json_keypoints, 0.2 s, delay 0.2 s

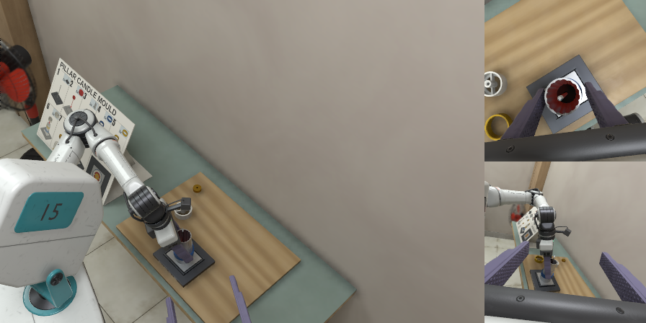R 345 -121 329, 24 97 -10, 95 -21 24, 128. L 417 149 82, 36 -5 -93, -14 -99 0, 70. Camera 126 -575 1291, 36 57 -74, 88 -47 6
{"right": {"points": [316.3, -237.4, 340.7, 274.6, -105.9, 311.2, 415.0, -136.9, 346.5]}, "left": {"points": [374.5, 155.5, 194.3, 410.7, 104.7, 82.2, 423.6, 194.3, 82.3]}}

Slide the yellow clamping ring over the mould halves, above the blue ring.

{"right": {"points": [316.1, -237.5, 340.8, 274.4, -106.0, 311.3, 414.8, -137.0, 346.7]}, "left": {"points": [351.2, 160.5, 261.0, 387.3, 110.9, 148.5, 398.1, 200.7, 148.7]}}
